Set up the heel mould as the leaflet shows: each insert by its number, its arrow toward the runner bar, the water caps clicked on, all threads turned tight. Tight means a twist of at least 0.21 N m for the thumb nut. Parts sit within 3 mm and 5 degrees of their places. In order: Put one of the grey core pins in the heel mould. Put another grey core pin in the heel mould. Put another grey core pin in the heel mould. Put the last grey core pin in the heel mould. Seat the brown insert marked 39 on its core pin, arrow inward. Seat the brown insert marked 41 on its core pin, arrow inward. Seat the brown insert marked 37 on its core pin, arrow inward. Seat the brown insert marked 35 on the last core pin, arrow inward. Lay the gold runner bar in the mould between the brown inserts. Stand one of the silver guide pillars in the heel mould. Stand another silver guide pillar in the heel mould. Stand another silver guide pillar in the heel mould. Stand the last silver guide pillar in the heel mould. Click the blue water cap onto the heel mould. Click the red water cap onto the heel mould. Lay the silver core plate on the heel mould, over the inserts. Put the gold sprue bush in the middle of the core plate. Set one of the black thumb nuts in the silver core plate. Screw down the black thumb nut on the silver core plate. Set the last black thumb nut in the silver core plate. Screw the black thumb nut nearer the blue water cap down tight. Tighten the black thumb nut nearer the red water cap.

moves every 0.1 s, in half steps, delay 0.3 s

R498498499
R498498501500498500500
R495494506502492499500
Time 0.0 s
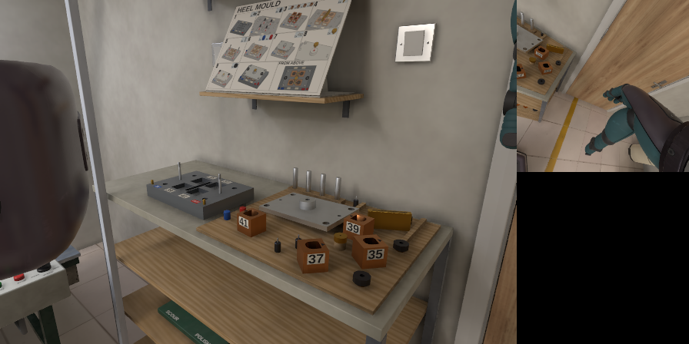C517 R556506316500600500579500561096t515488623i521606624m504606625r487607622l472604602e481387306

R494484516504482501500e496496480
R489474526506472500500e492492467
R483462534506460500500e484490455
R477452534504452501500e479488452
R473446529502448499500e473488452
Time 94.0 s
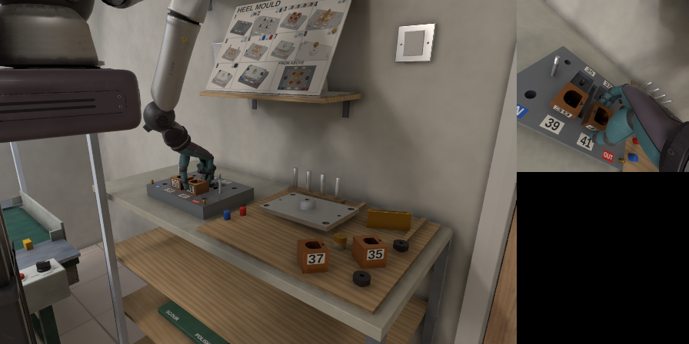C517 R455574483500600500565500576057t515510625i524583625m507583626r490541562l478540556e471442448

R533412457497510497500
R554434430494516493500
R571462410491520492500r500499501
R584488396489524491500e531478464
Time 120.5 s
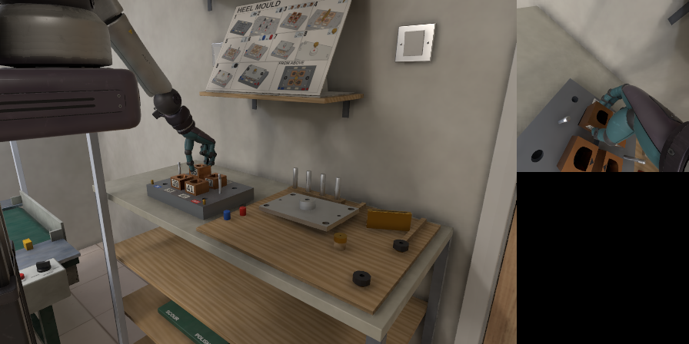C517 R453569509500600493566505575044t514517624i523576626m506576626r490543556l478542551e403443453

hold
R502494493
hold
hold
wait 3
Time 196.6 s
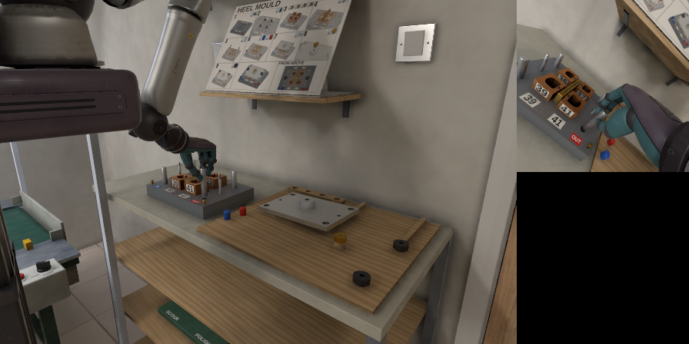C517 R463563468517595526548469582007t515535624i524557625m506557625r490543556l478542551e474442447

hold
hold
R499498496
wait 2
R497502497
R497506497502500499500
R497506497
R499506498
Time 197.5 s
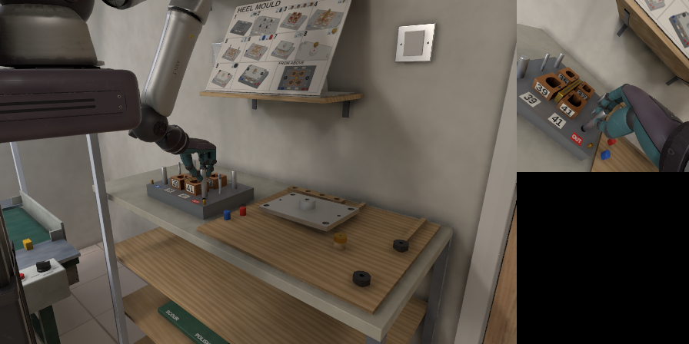C517 R463563468517595526548469582007t515535624i524557625m506557625r490543556l478542551e474443447

hold
R501502498
R501504498
R499506498
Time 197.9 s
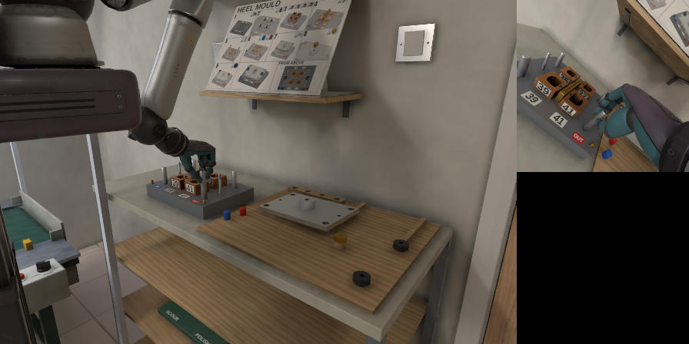C517 R463565468517595527548468582007t515535624i524557625m506557625r490543556l478542551e474445448

R499506498
R499506498
R499504496
hold
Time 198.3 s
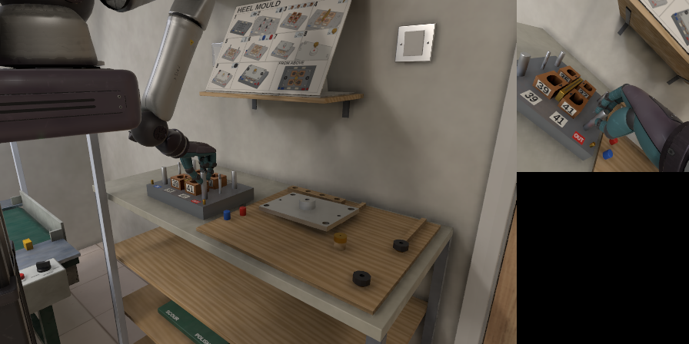C517 R463566468517595527548468582007t515535624i524557625m506557625r490543556l478542551e474446448

hold
hold
R499506498
R499516498
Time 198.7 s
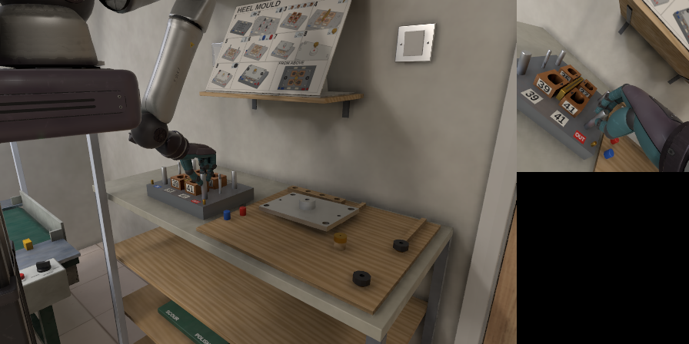C517 R463567468517595527548468582007t515535623i524557625m506557625r490543556l478542551e474447448

R499524498
R499524498
R499516498
hold
R499502496
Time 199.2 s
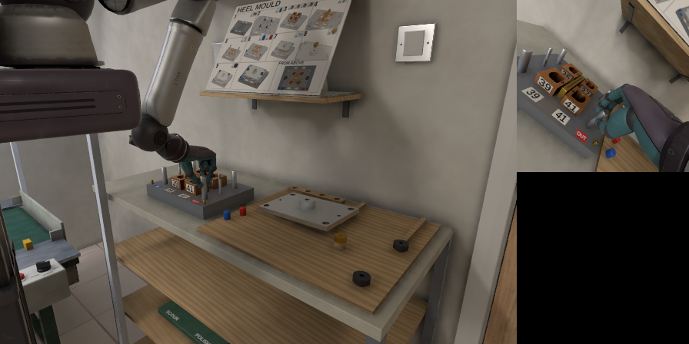C517 R463569468517595527548468582007t515535623i524557625m506557625r490543556l478542551e474449449

hold
hold
hold
Rt500509497i499495498m500496498
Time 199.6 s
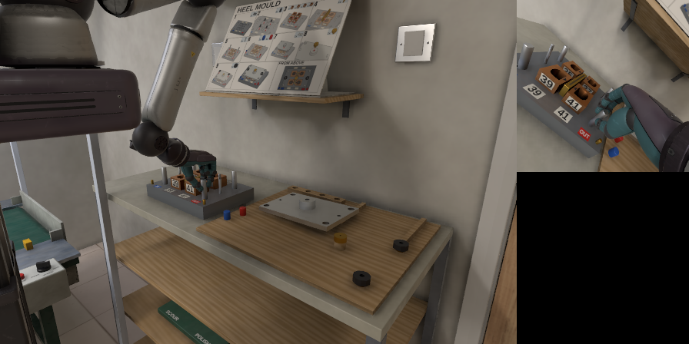C517 R463571468517595527548468582007t515535623i524557625m506557625r490543556l478542551e474452450

Rt501500500i500499500m500499500
Rt500498500i500502500m500502500
Rt500496500i500504500m500504500
R499500498t500494500i500508500m500508500r500499502l500499501
Rt500494500i500509500m500509500r500498506l501497503
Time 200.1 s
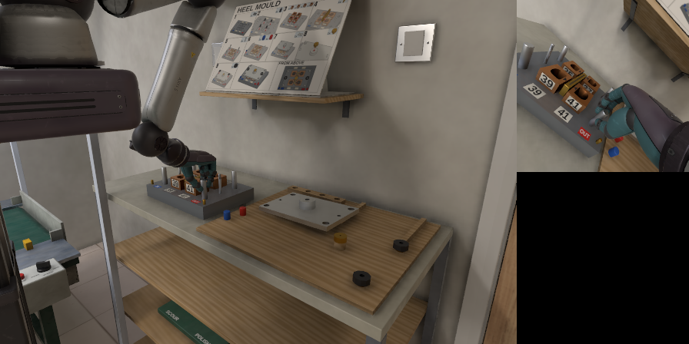C517 R463571468517595527548468582008t515534624i525557625m506558625r490543556l478542551e474452450

Ri499506500m500505500r500499504l500499504
Ri499502500r500499503l501499503
Rr500499505l501500506
Rt500500501
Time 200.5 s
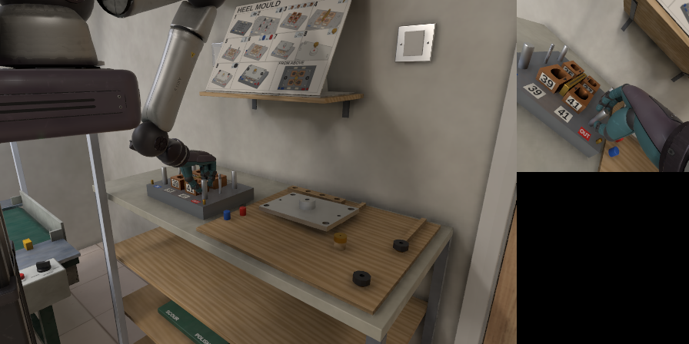C517 R463571468517595527548468582022t515528624i525565625m506565625r490541558l478541552e474452450

R501482498r500500504
R501456498
R511436488497494503500r500500501
R530434474488484508500e526396442
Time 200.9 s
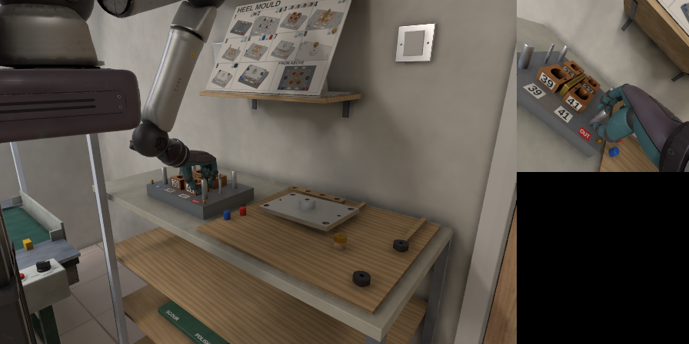C517 R463571468517595527548468582025t515526624i524567625m506567625r490540564l479539558e474452450

R553460455477472513500e547396421
R573500436467462516500e562418415
R581536428461456518500e564454422
R581562428461456516500e566490434
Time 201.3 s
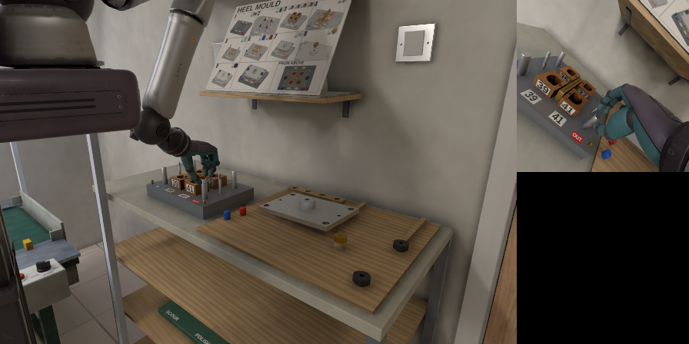C517 R464564467515595526546470584025t515527625i524567625m506567625r490540566l479539559e475442446

R566572441468466512500e558520458
R540572461479478506500e543544483
R518556478e525546501
R503534491e512534505
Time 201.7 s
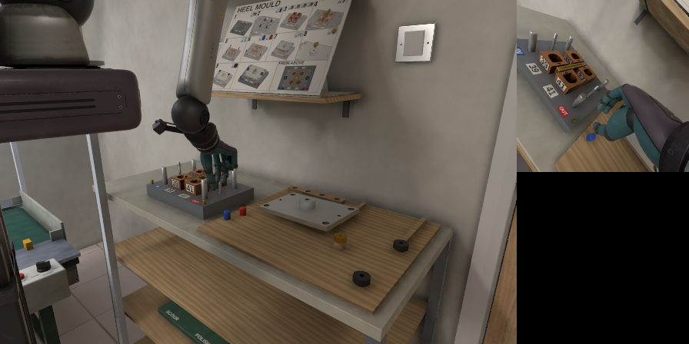C517 R476567457503600509528491596025t515527625i524567625m506567625r490540566l479539559e485432434

R501514496e505516503
Re502506501
hold
hold
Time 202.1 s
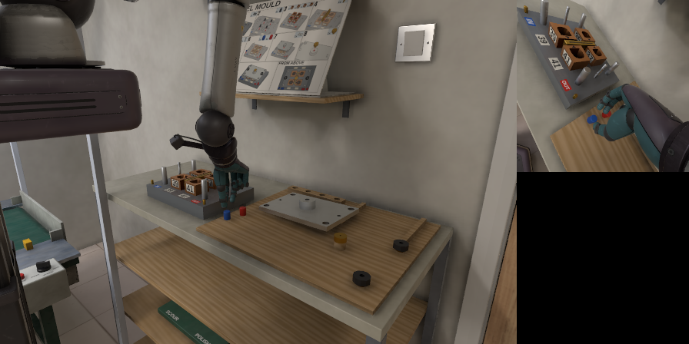C517 R481577452499600500519500598025t515527625i524567625m506567625r490540566l479539559e491439432

R498518499t500499500i500501501m501501501
R498534499502500499500
R498542499i500501500
R497538497
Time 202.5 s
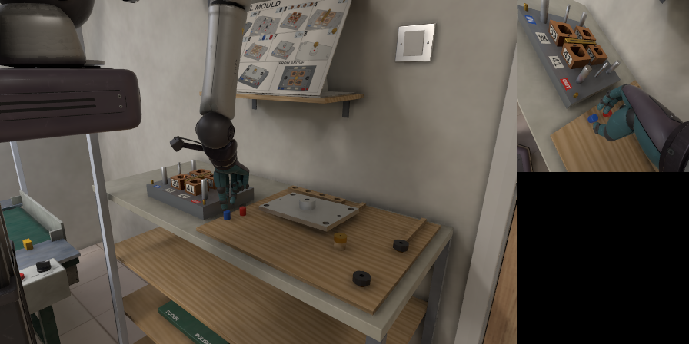C517 R481577452500600500519500598025t515527625i524567625m506567625r490540566l479539559e491439432

R499524498
hold
hold
hold
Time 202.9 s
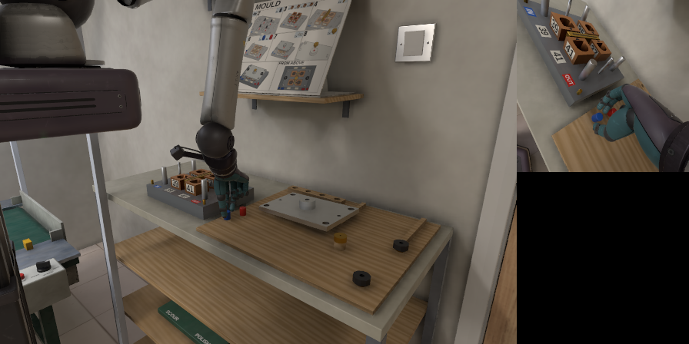C517 R480583452500600500519500598027t515526625i524568625m507568626r490540566l479539559e492445434

hold
Rt500506500i500496500m500494500
hold
Rt500506499i500495500m500494499
Rt500505499i500495500m500495499
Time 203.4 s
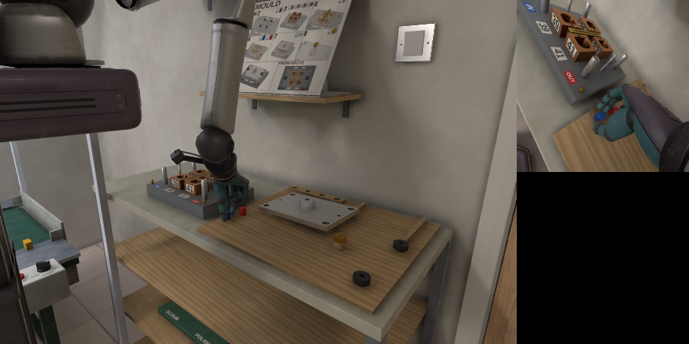C517 R480585452500600500519500598027t515526625i524568625m507568626r490540566l479539559e493447434

Rt500503500i500495500
Rt500501500i500499500m499499500
Rt500506498i499499499m499497499r500501498l500500499
Rt501512496i499497498m499495498r500500497l500500497
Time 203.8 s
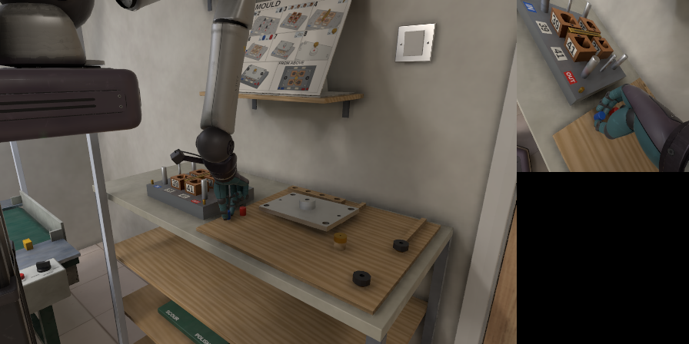C517 R480585452500600500519500598014t515533624i524562625m507561625r490540566l479539559e493447434

Ri499496498
Rt501511496i499494498m500493497r500500497
Rr500500497l501501498
Rt500509497i499495499l501501498
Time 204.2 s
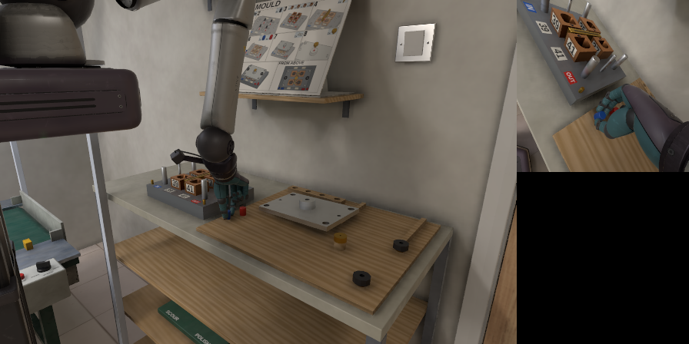C517 R480585452500600500519500598011t516535624i523561625m506560625r490540564l479540558e493447434

Rr500500497l501501498
Rl500500498
R499494498
R496466499t500510497r500501498l500500498
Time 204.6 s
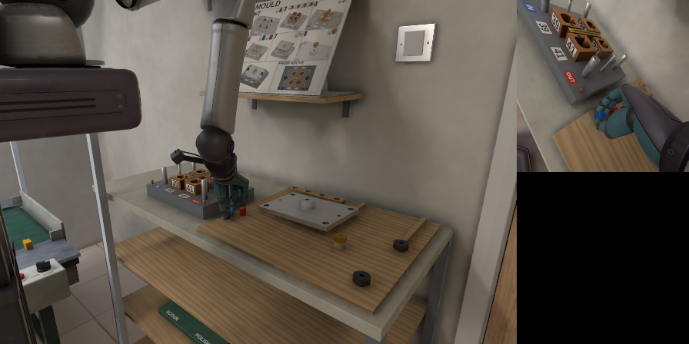C517 R480585452500600500519500598010t516535623i523560625m506560625r490540561l479540555e493447434

R492434502
R481406512499496498500
R465394523499492498500r500501498l500501499
R443398540501486498500
